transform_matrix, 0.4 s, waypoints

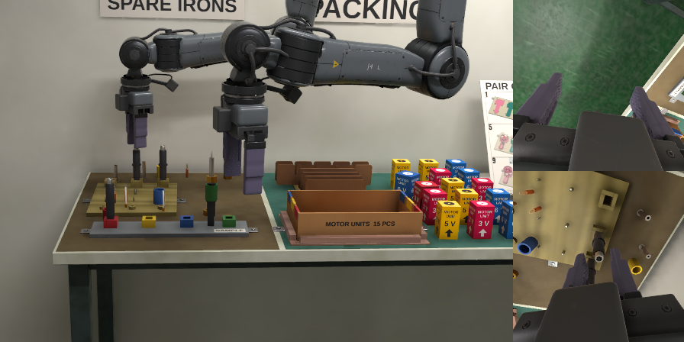R 442 -370 123, 0 0 -100, 21 -98 0, 33. L 383 253 205, 0 0 -100, 0 -100 0, 94. Base. Camera 736 1310 528, -32 -91 -27, -94 33 3
right matrix: 0.978 0.207 -0.002 0.442 0.207 -0.978 -0.003 -0.370 -0.003 0.002 -1.000 0.123; gripper: 0.033
left matrix: 1.000 0.000 0.000 0.383 0.000 -1.000 0.000 0.253 0.000 0.000 -1.000 0.205; gripper: 0.094
base: 0.000 0.000 0.000

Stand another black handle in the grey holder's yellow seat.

right matrix: 0.978 0.207 -0.001 0.442 0.207 -0.978 -0.003 -0.370 -0.001 0.003 -1.000 0.084
left matrix: 1.000 0.000 0.000 0.383 0.000 -1.000 0.000 0.254 0.000 0.000 -1.000 0.205
